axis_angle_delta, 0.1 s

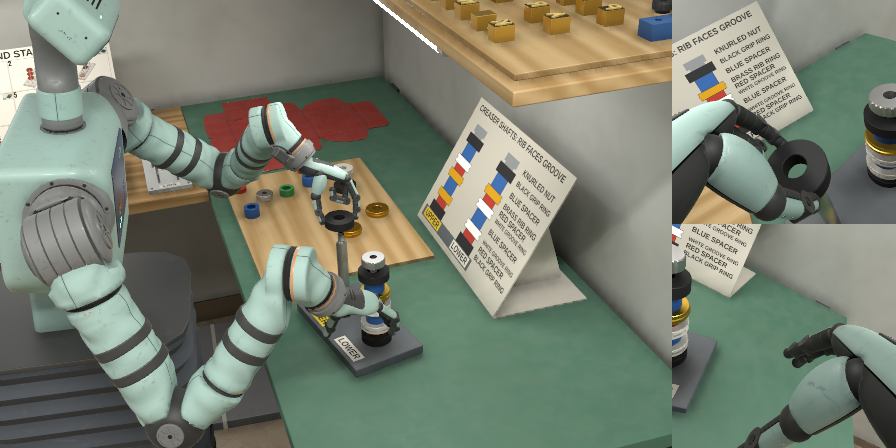R 441 -221 967, 0 34 -94, 100 0 0, 81, tips 13 -10 103, 18 89 104, 3 90 105. L 454 65 1010, 3 -39 -92, -100 -8 1, 30, tips 13 -11 105, 13 -70 105, 5 -38 52. Base. Camera 293 -1304 1765, 10 87 -49, 99 -15 -6

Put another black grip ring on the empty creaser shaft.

right position: 0.0 0.0 0.0; thumb: 0.0 0.0 0.0
left position: 0.0 -0.6 -2.2; rotation: -0.94 -0.33 0.10 0.3; gripper: 1.5; thumb: 0.1 -1.7 -0.3; index: 0.1 1.7 -0.2; middle: 0.0 0.0 0.1
base: 0.0 0.0 0.0
